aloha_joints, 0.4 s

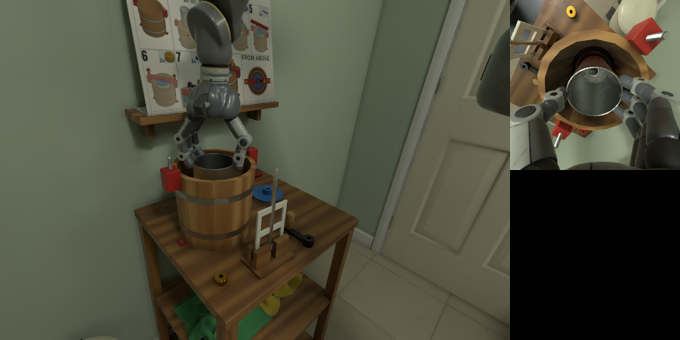R joints -28 52 -1 96 -8 36 -29, 572 263 203, 1 1 -100, 70 71 2, 92, tips 0 -59 176, 30 49 178, 0 56 178, -30 47 178. Torso joints 896. Base. Camera 56 491 438, 75 -51 -42, -54 -84 5
[-0.483, 0.899, -0.013, 1.680, -0.136, 0.631, -0.502, 0.60, 0.000, -0.059, 0.176, 0.030, 0.049, 0.178, 0.000, 0.056, 0.178, -0.030, 0.047, 0.178, 0.896, 0.000, 0.000, 0.000]

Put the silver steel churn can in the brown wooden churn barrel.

[-0.480, 0.915, -0.011, 1.677, -0.133, 0.616, -0.499, 0.51, 0.000, -0.038, 0.175, 0.030, 0.040, 0.177, 0.000, 0.037, 0.177, -0.030, 0.040, 0.177, 0.896, 0.000, 0.000, 0.000]
